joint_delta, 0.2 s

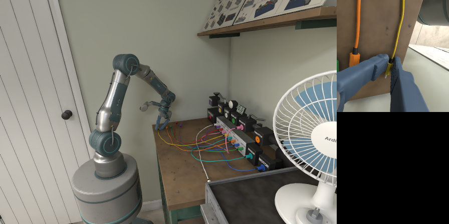R joints -38 23 113 18 61 -58, 319 313 11, -37 5 -93, -93 6 37, 11. Torso joints 59. Base. Camera 268 -860 568, 11 93 -35, 99 -14 -7

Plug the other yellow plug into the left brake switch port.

R501503501503499497498 B500500500
